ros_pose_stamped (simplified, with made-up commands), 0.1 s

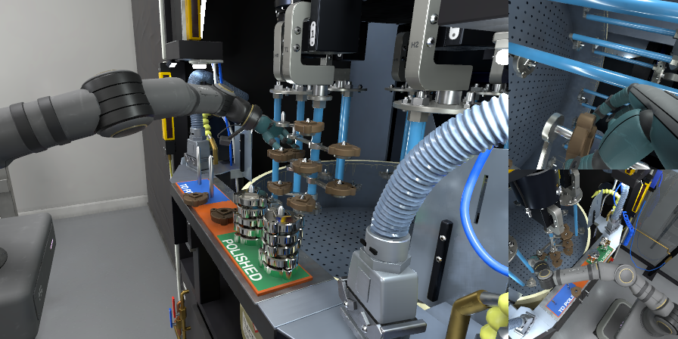R 709 125 974, 37 -71 -60, 89 46 0, 32, tips 12 8 104, 14 67 105, 6 37 52. Base. Camera 283 -549 1163, 41 86 -29, 90 -43 1
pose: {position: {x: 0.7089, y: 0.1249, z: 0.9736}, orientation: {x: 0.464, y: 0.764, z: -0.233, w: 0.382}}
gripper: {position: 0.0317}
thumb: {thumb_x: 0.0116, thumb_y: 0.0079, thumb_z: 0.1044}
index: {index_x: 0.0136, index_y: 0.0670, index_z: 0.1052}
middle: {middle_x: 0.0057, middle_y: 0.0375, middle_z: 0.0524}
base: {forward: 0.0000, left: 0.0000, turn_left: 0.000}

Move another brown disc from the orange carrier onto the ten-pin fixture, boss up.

pose: {position: {x: 0.7090, y: 0.1239, z: 0.9547}, orientation: {x: 0.464, y: 0.764, z: -0.233, w: 0.382}}
gripper: {position: 0.0166}
thumb: {thumb_x: 0.0129, thumb_y: 0.0280, thumb_z: 0.1014}
index: {index_x: 0.0155, index_y: 0.0471, index_z: 0.1011}
middle: {middle_x: 0.0057, middle_y: 0.0375, middle_z: 0.0523}
